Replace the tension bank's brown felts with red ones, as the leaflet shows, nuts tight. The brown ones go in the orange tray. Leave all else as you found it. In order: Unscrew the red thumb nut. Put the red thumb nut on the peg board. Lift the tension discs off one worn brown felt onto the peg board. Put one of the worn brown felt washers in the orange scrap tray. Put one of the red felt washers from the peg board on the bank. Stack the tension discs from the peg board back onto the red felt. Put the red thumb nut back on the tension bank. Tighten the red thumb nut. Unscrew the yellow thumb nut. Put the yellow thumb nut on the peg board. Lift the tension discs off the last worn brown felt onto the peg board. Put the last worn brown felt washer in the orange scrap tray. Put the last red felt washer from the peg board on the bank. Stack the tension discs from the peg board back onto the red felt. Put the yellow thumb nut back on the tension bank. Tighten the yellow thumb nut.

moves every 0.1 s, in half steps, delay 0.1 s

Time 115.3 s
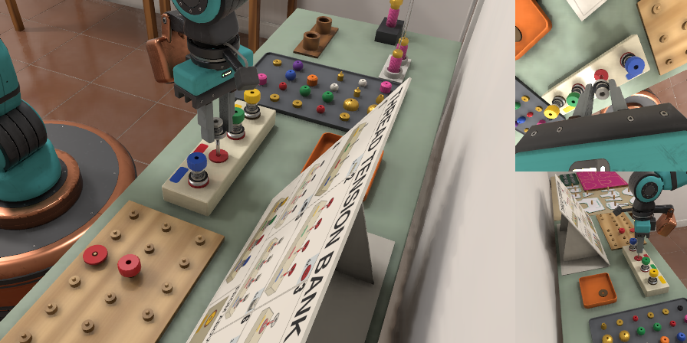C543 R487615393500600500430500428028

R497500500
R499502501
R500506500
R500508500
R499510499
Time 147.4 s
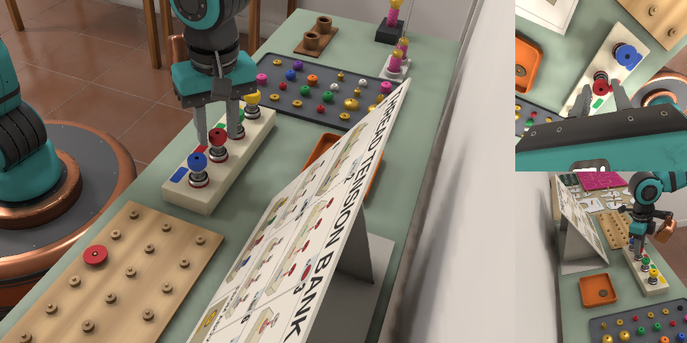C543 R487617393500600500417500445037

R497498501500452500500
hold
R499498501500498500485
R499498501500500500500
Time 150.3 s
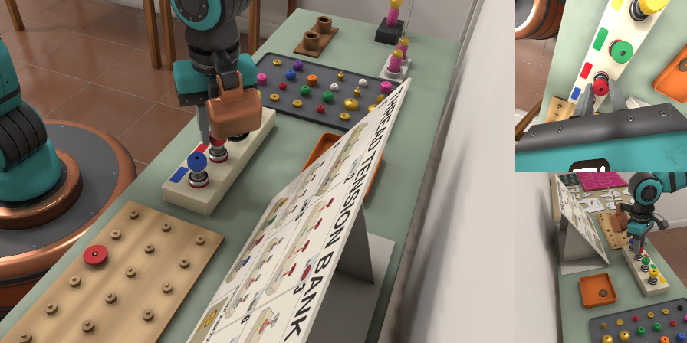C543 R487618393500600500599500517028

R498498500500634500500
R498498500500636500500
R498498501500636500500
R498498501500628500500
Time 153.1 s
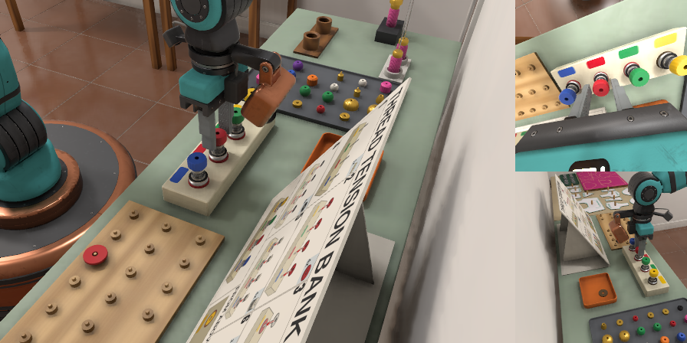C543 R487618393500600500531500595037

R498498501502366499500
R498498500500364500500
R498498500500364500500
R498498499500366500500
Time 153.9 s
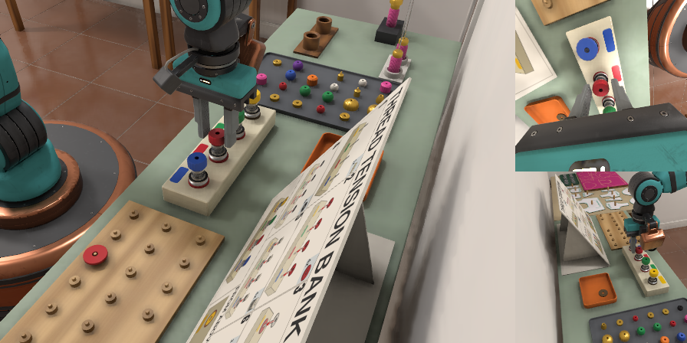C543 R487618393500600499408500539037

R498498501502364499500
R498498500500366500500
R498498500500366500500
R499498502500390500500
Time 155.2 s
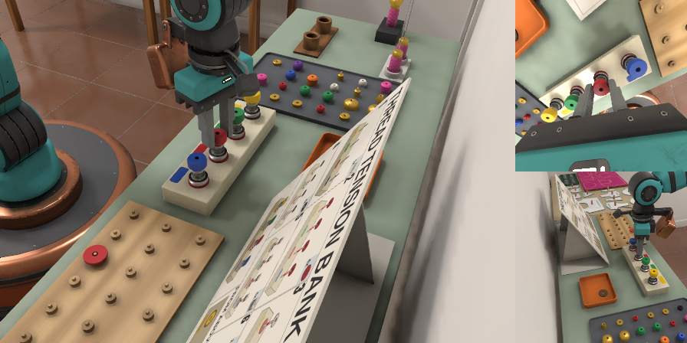C543 R487618393500600500431500428028

R497498500500604500500
R497498500500624500500
R497498501500630500500
R498498499500630500500
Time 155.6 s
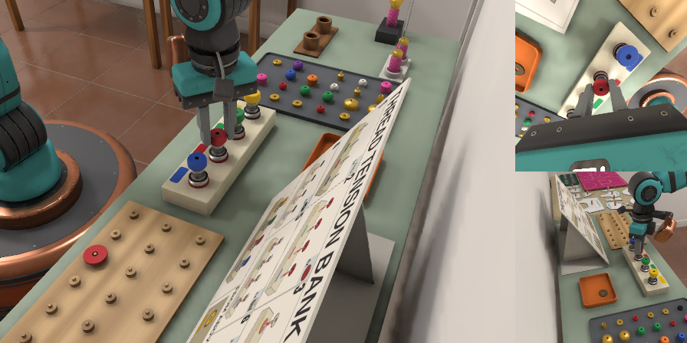C543 R487618393500600500405500468028

R498498500500630500500
R498498500500630500500
R498498500500630500500
R497498499500630500500
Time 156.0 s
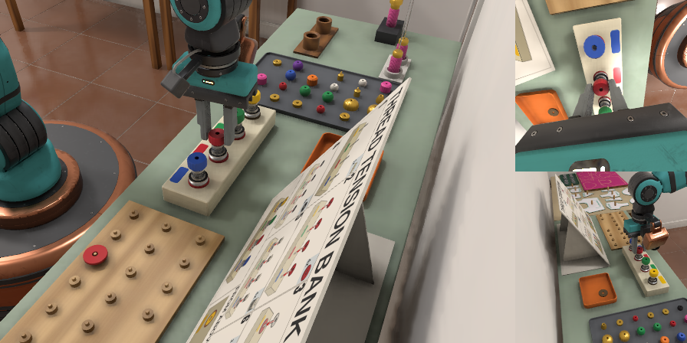C543 R487618393500600500410500543028

R497498500500630500500
R497498500500630500500
R497498501500630500500
R496498500500630500500
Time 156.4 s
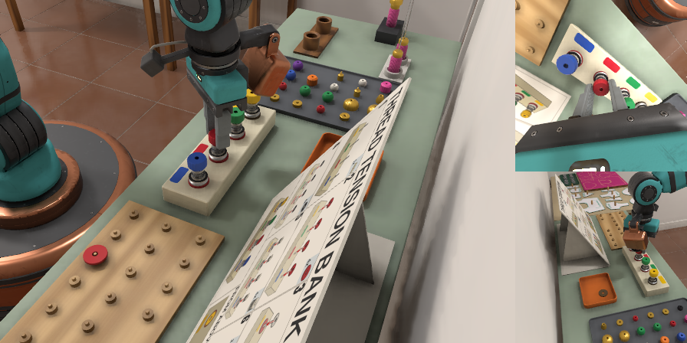C543 R487618393500600500464500593028

R496498501500630500500
R496498500500630500500
R496498501500630500500
R496498502500630500500
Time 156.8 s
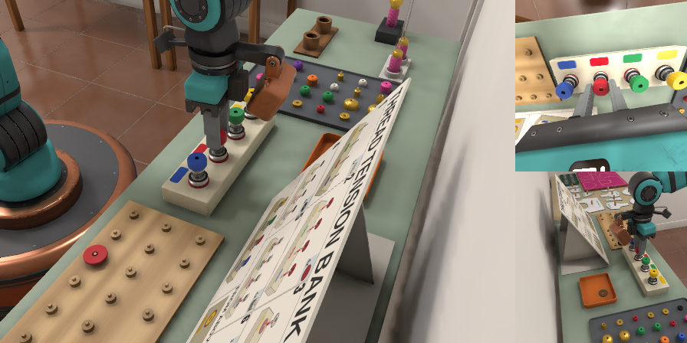C543 R487618393500600500539500592028

R496498501500630500500
R496498501500630500500
R497498501500630500500
R497498501500630500500
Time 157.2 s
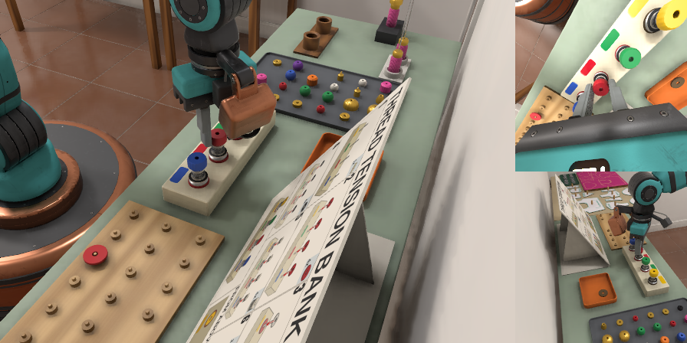C543 R487618393500600500592500539028

R498498502500620500500
R498498502500600500500
R498498502500582500500
R498498501500572500500
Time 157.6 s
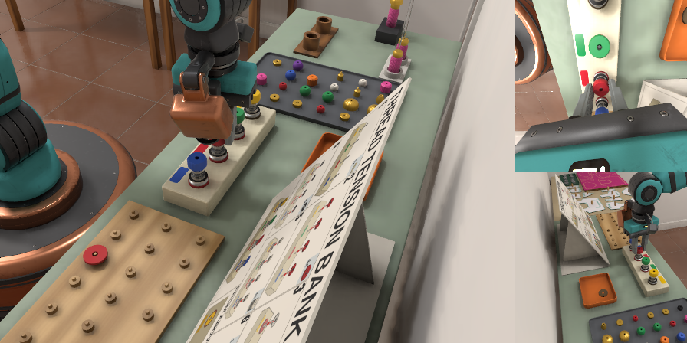C543 R487618393500600500595500470028

R498498501500570500500
R498498501500568500500
R498498501500560500500
R498498501500546500500
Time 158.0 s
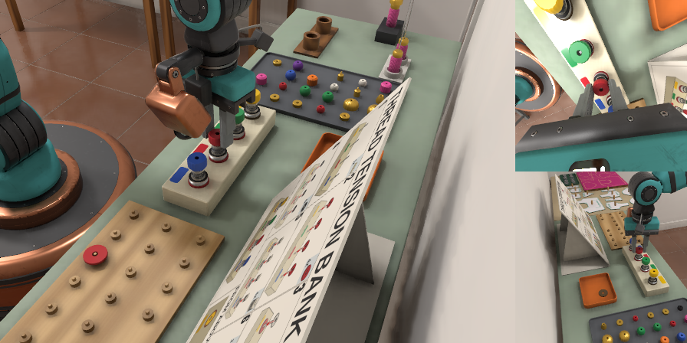C543 R487618393500600500572500431028

R499498501500534500500
R497498500500526500500
R497498500500524500500
R497498500500524500500
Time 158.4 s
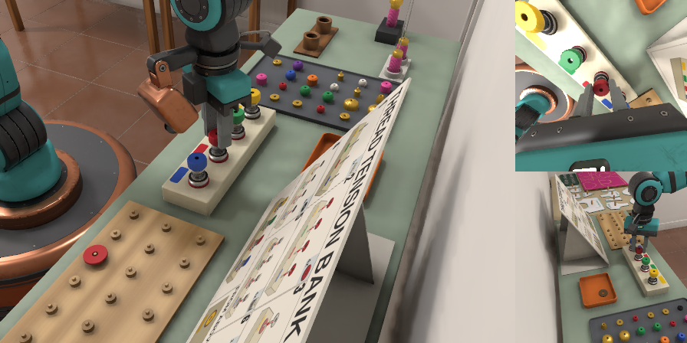C543 R487618393500600500557500418028

R497498501500524500500
R497498501500524500500
R497498501500494500500
R497498501500486500500
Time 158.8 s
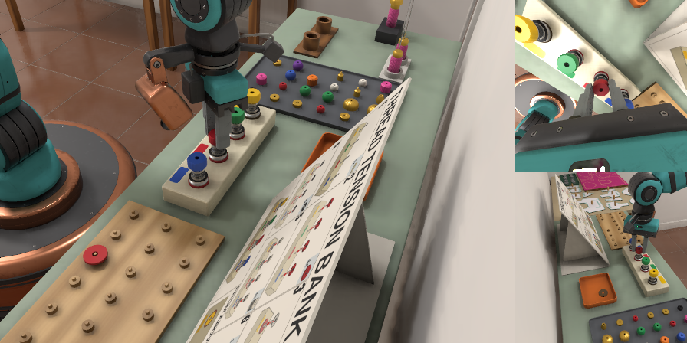C543 R487618393500600500546500411028

hold
hold
hold
R497498501500498500514
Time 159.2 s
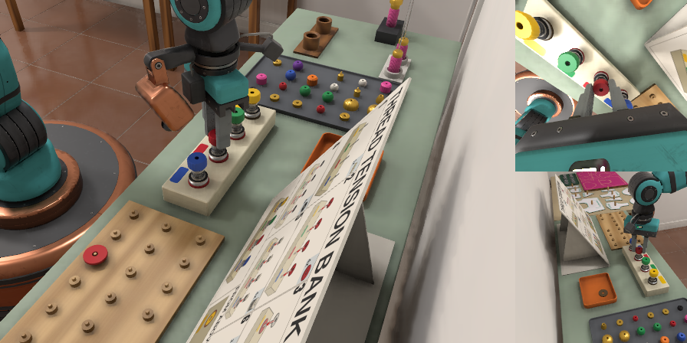C543 R487618393500600500552500414028

R499494502500498500512
R499482502
R501468503
R502458508
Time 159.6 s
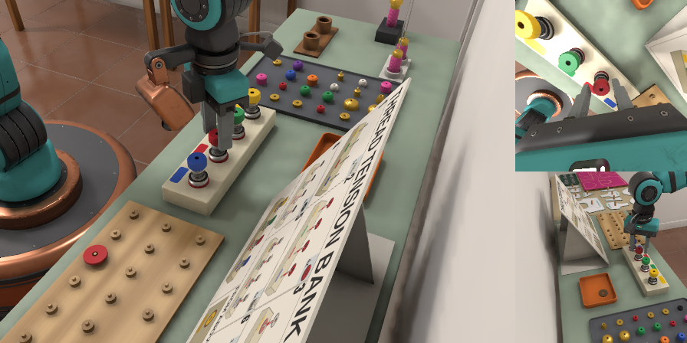C543 R487617393500600500552500415040

R506458520
R518466544
R530474570
R542480596501498498500
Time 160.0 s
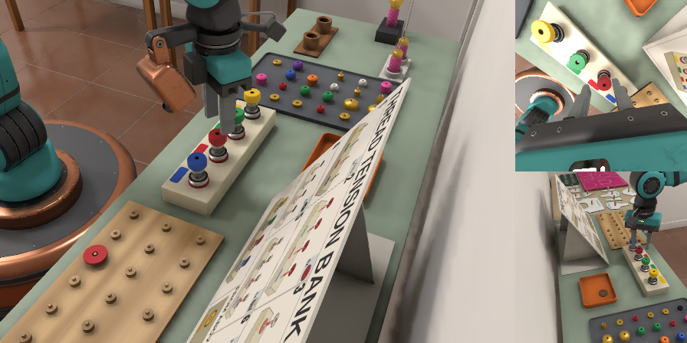C543 R489610397500600499552500415040

R548480609
R546486608503496499500
R541492594
R528508568
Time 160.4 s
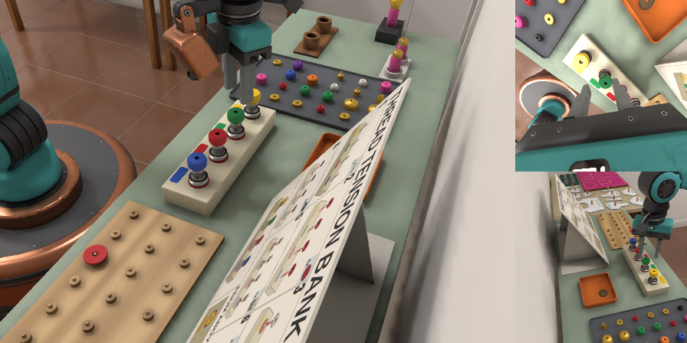C543 R497608415500600500553500415040

R518518542
R506520520
R502514508
R498506503
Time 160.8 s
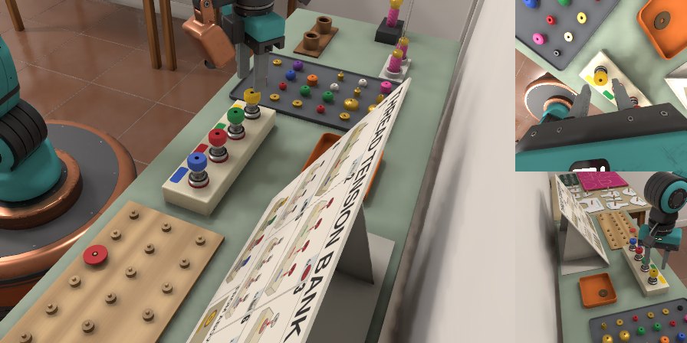C543 R500610422500600500554500416040

hold
hold
hold
R498508499498502499500
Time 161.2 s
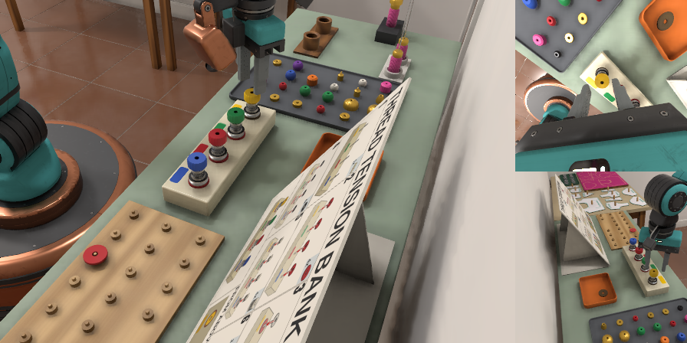C543 R501611422500600501554500416040

R499520497
R499530497
R498530499
R498522499
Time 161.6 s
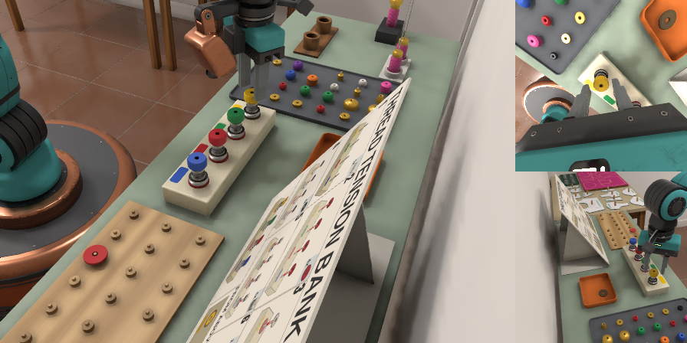C543 R501615422500600500553500415040

R497512501
hold
hold
hold
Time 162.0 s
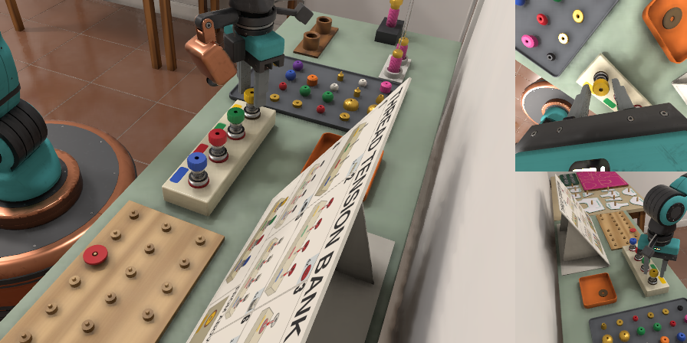C543 R501618422500600500553500415040

R498498499500500500483
hold
hold
hold
hold
R497498501500500500493
R497498501500500500504
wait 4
R497498501500456500500
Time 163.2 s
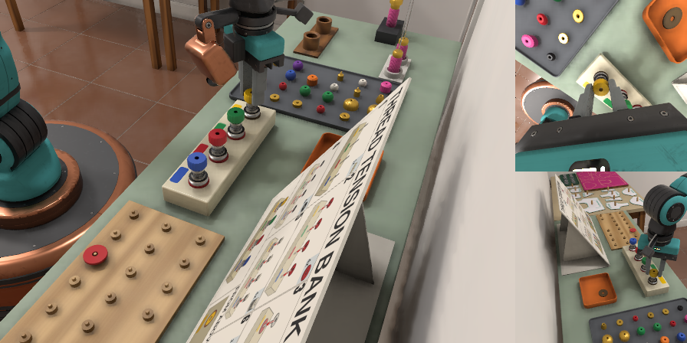C543 R501618422500600500553500415028

R497498501500412500500
R497498501500376500500
R497498500500366500500
R497498500500366500500
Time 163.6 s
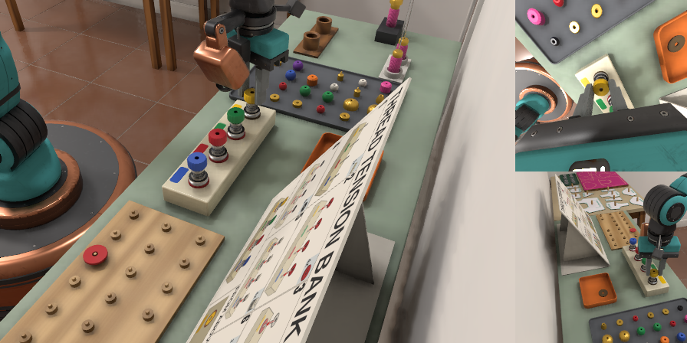C543 R501618422500600500587500450028

R497498499500364500500
R496498501500364500500
R496498500500364500500
R496498499500366500500
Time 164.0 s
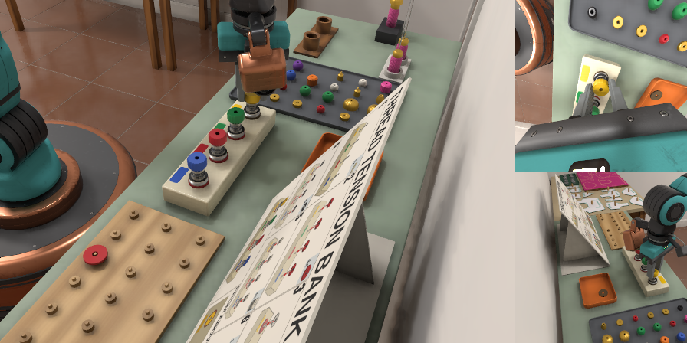C543 R501618422500600500598500518028

R496498500500366500500
R496498500500366500500
R497498500499364501500
R496498501498364501500
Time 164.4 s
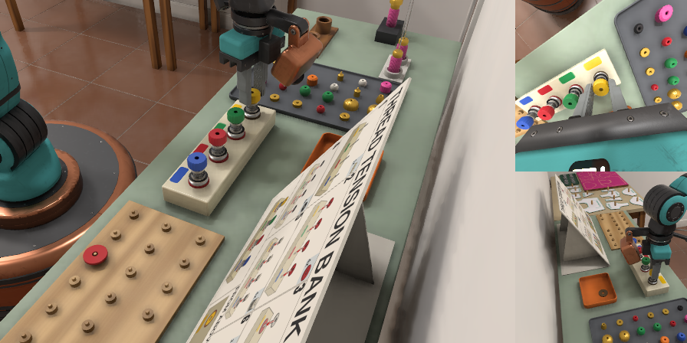C543 R501618422500600500548500588028

R496498500498364501500
R496498499500366500500
R496498500500366500500
R496498499500366500500
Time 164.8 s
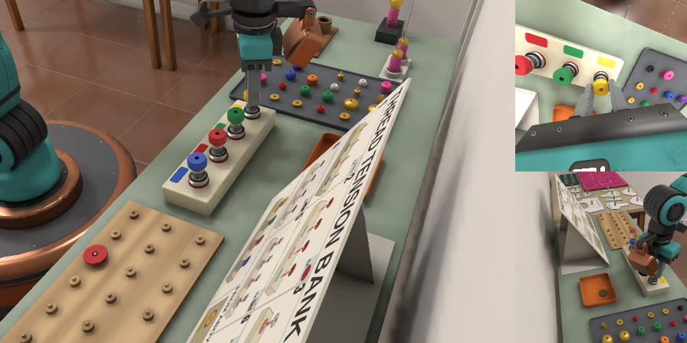C543 R501618422500600500481500598028

R496498498500364500500
R496498499500364500500
R496498499500364500500
R496498498500366500500
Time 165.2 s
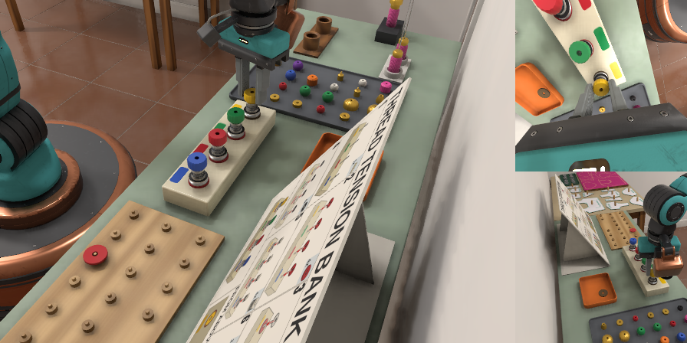C543 R501618422500600500416500555028

R497498499500366500500
R496498499498366500500
R496498498498364500500
R496498499498364500500
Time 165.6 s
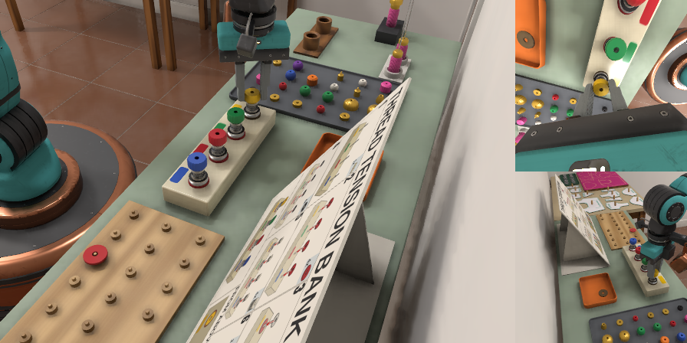C543 R501618422500600500402500479028

R496498498500372500500
R497498498500408500500
hold
R497498500
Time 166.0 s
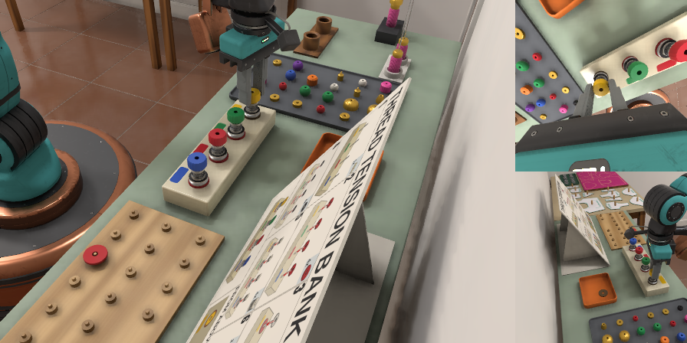C543 R501618422500600500442500419028

hold
hold
R497498499500500500515
R497498499500500500509
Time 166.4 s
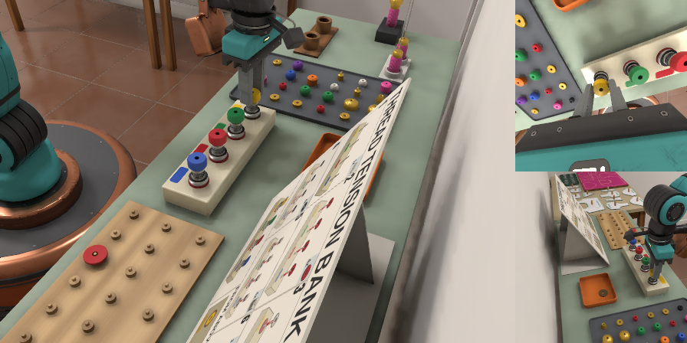C543 R501618422500600500447500415028

hold
hold
R497496499500524500500
R497496499500566500500
R497496499500606500500
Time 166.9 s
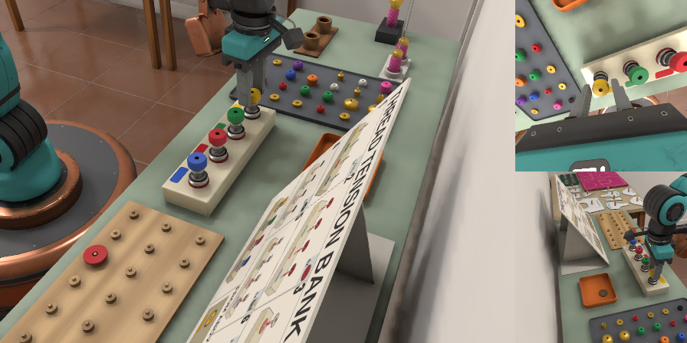C543 R501618422500600500446500416037

R497498500500628500500
R497498500500634500500
R497498501500636500500
R497496501500636500500
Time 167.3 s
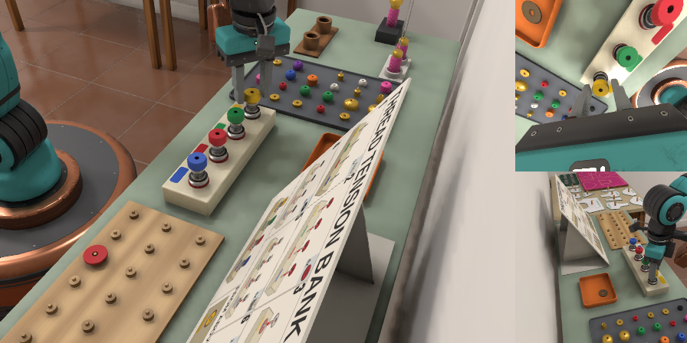C543 R501618422500600500405500468037

R498496500500636498500
R498496500500636498500
R498498501499634498500
R498498501500634500500
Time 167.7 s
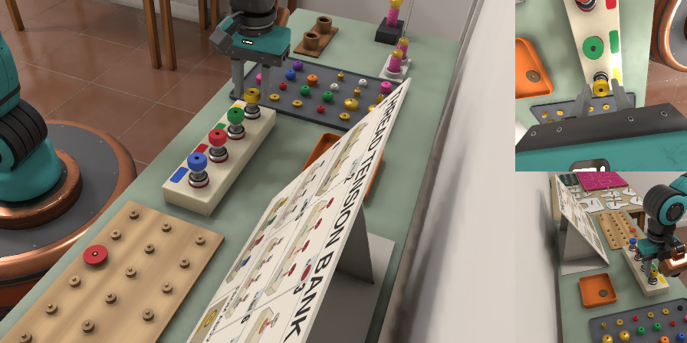C543 R501618422500600500411500545037

R497498500500634500500
R497496500500636500500
R497496501498636499500
R497496501498636499500
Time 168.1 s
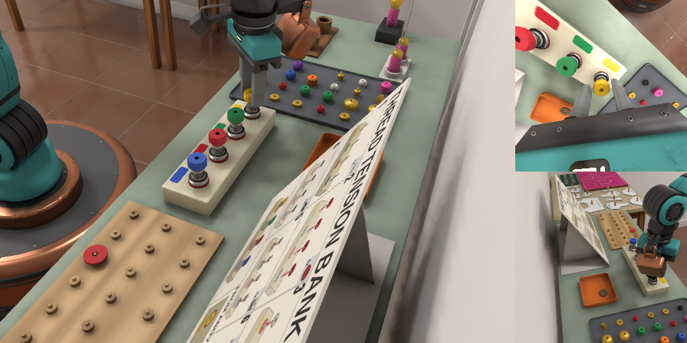C543 R501618422500600500480500598037

R498498500498634500500
R498498500500634500500
R498498499499634498500
R497498499499636498500
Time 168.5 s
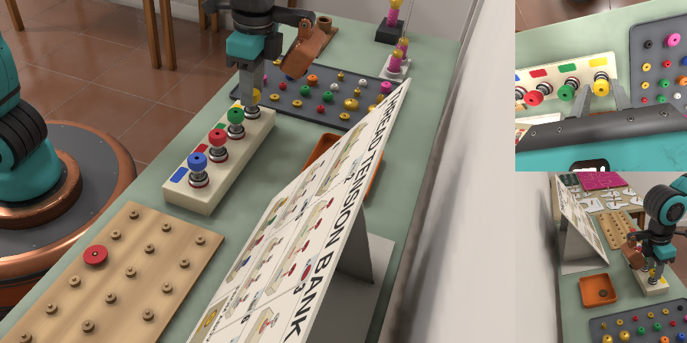C543 R501618422500600500555500583037

R497496500499636498500
R497498500500636500500
R497498501500634500500
R498498501500634500500
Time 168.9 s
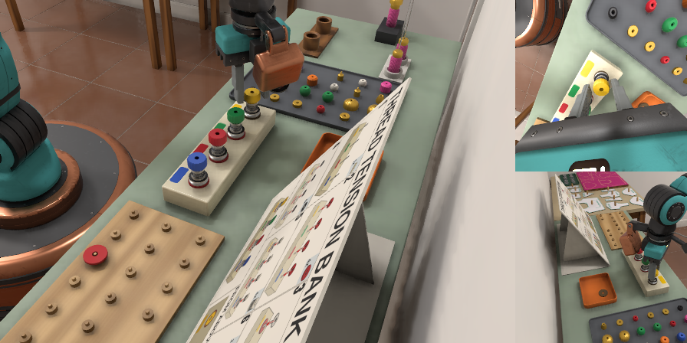C543 R501618422500600500596500528037

R498496500500634500500
R498496500500634500500
R497498499500636500500
R498498501500612500500
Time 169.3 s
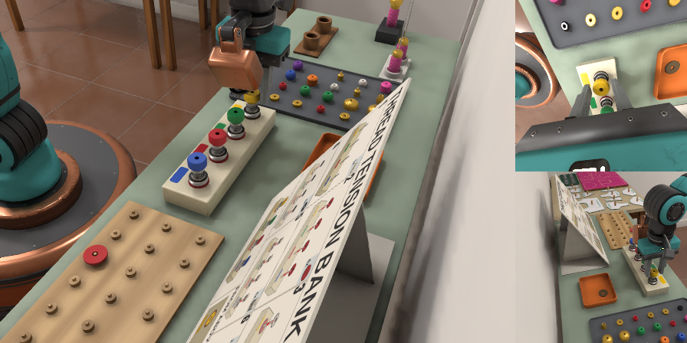C543 R501618422500600500587500451037

R497498500500570500500
hold
hold
R497496501500500500485
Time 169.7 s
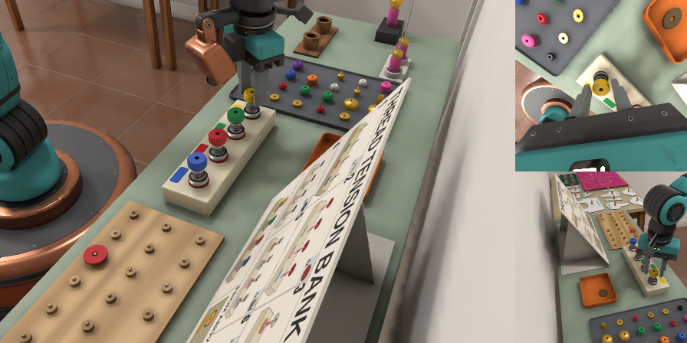C543 R501618422500600500553500415037

hold
hold
hold
R497496501500476500500
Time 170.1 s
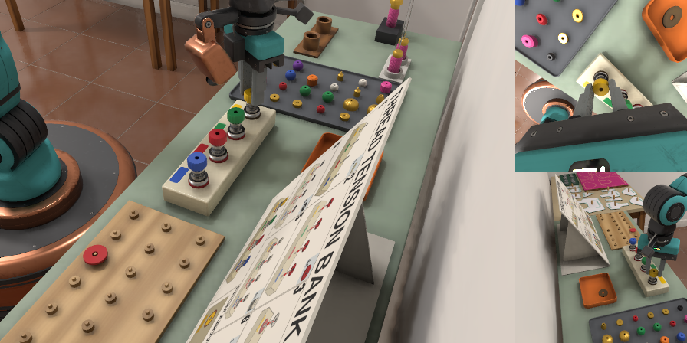C543 R501618422500600500553500415028

R497496501500434500493
R497496501500392500504
R497496500500372500500
R497496500500366500500
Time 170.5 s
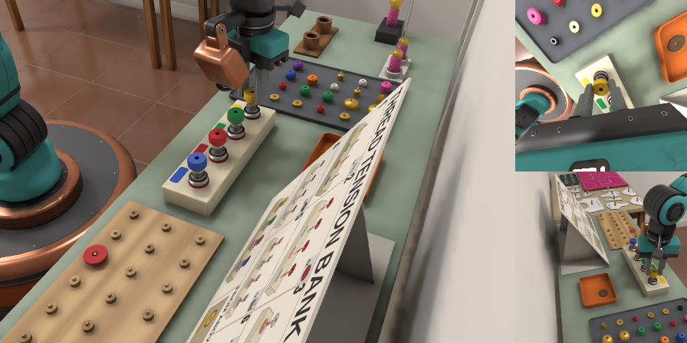C543 R501618422500600500581500442028

R498496501500364500500
R496496501500364500500
R496496501500364500500
R496496502500364500500
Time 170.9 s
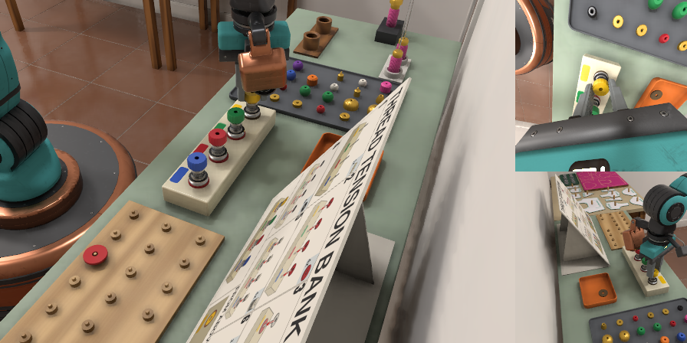C543 R501618422500600499596500527028

R496496501500364500500
R495496502500364500500
R494496501502366501500
R496496501501366502500
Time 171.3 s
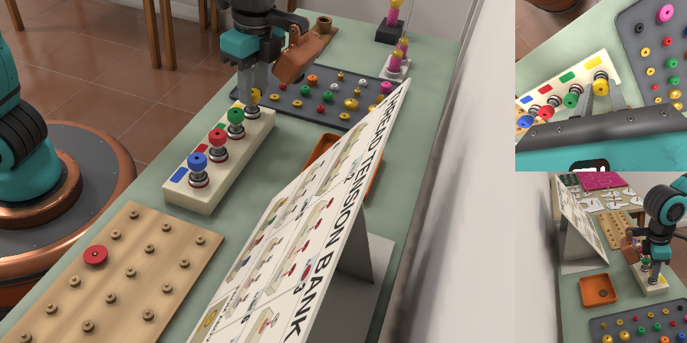C543 R501618422500600499556500583028

R496496500501366502500
R496496499500364500500
R496496500500364500500
R496496500500364500500
